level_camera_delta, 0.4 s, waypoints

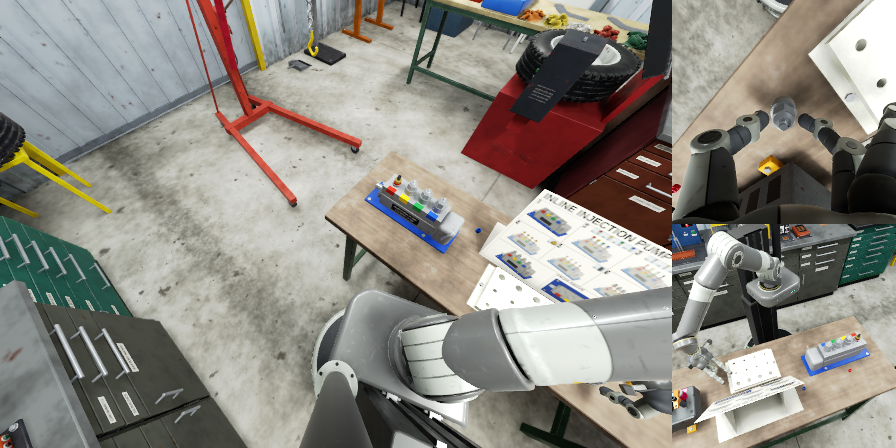R 749 763 -71, 0 100 0, -5 0 100, 39, tips 0 -33 176, 30 125 157, 0 30 178, -30 125 157. Base. Camera 820, 0 87 49, 100 0 0

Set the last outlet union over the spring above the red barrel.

R501505500500500500494t500504501i500500500m500498500r500499500 B500500500
